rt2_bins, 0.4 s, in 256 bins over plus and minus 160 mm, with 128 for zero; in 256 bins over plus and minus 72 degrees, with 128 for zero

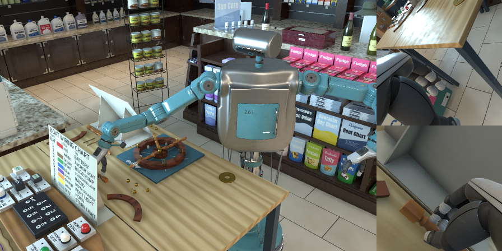R 374 -743 62, -1 0 -100, 78 -63 -1, 11, tips 16 33 124, 21 59 125, 4 60 126. L 400 380 117, 1 0 -100, -27 96 -1, 49, tips 16 -15 124, 22 -78 125, 4 -79 125. Base. Camera 1620 -204 991, -88 -8 -47, -8 100 -3

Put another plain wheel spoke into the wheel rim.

0 123 131 150 128 128 129 255 128 128 128 128 128 128 128 128 128 128 128 128 128 128 128 126 128 128 128 128 128 128 128 128 128 128 128 128
